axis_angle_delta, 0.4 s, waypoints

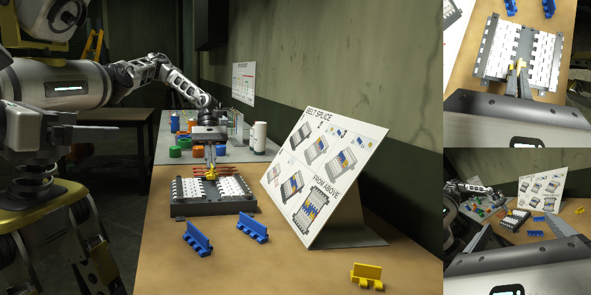R 304 -155 1127, 29 95 -16, 95 -30 -8, 110. L 321 314 934, 29 -49 -82, -86 -50 0, 4. Base. Camera 668 -538 1217, -34 91 -24, 94 35 2

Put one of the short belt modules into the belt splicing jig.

right position: 0.0 0.0 0.0
left position: 0.4 0.0 -1.6; rotation: 0.37 -0.64 0.67 0.1; gripper: 0.0
base: 0.0 0.0 0.0
